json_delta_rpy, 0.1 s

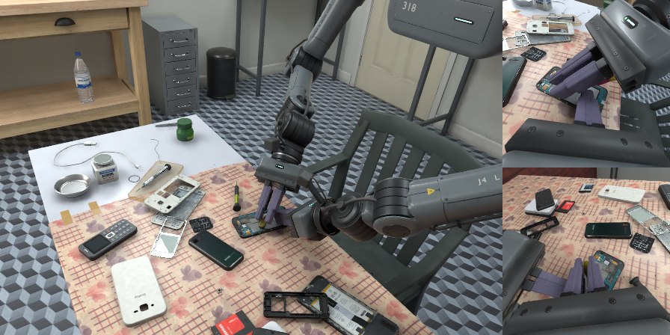R 513 17 38, 65 43 -62, 55 -83 0, 11. L 471 20 20, 13 -81 -57, -99 -16 0, 0. Base. Camera 892 508 579, -47 -68 -56, -84 53 5

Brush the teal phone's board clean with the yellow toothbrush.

{"right": {"position": {"x": -0.1, "y": -0.5, "z": -2.1}, "grip": 0.00}}
